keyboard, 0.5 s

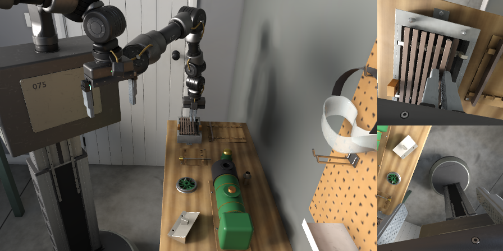R -178 381 682, 0 100 0, -76 0 -65, 110. L 69 802 1334, 0 100 -4, 100 0 3, 6. Base. Camera 875, 3 53 84, 100 -6 0

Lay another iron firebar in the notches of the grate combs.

L> f8 w3 x6
